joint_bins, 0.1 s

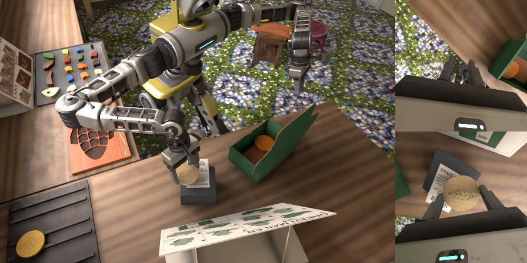R joints 110 87 -108 126 83 -82 41, 365 -360 121, 21 -1 -98, -5 -100 0, 78. L joints 94 56 -87 120 -99 90 -107, 429 219 152, 25 4 -97, 17 -99 0, 30. Torso joints 283. Base. Camera 703 -662 867, -44 46 -77, 72 70 0

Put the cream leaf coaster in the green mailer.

124 107 130 122 128 131 144 158 128 128 128 128 128 128 128 70 128 128 128 128
